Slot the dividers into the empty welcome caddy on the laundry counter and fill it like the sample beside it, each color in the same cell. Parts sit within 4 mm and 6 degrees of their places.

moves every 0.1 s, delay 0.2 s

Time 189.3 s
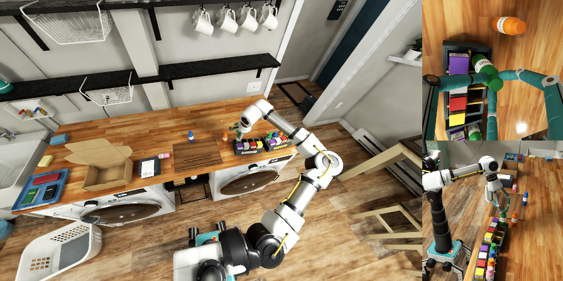C554 R545686400503593537527464589019t500486697i514508698m485508698e608627313

R499523498
R499516499
hold
hold
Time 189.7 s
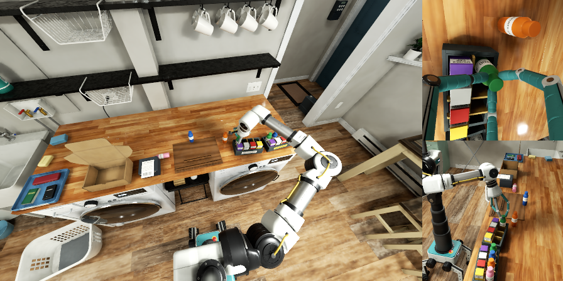C554 R545694400503593537527464589019t500486697i514508698m485508698e609629313

R499500498
hold
Rt500510497i479492492m523493492
hold
Rt500507498i484494495m517494495
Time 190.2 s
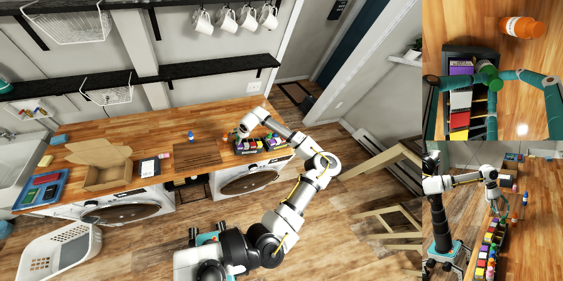C554 R545695400503593537527464589019t500487697i514508698m485508698e609629313

R499500499t500502499i494498498m506498498
Rt500499500i501500500m499500500
R499500499t500498500i501500500m499500500
R499498499t500498500i501500500m499500500
R499492499t500497500i501501500m498501500
R499485498t500493501i505503500m495503500
R497475498t500492501i506504500m495503500
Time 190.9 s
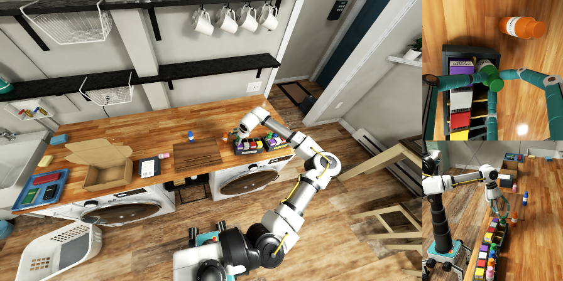C554 R546695400503593537527464589023t500484698i517509699m483509699e609629313

R493468499500499500500t500493501
R476471502501498500500t500496501i502501501m498502501
R456478505501496501500
R438487508502495501500t500499501e465485525
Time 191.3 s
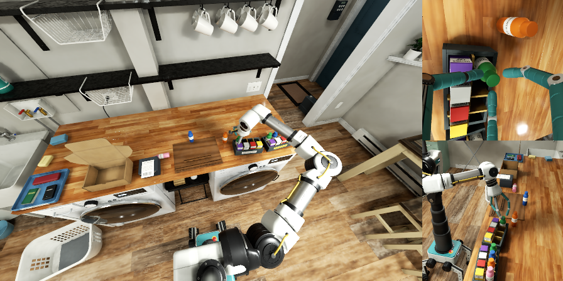C554 R545689400502593537527464589038t500476699i523513699m478512699e607627314

R428491509502495501500
R424494510502494501500
R423495509502494501500
R423496509502494501500
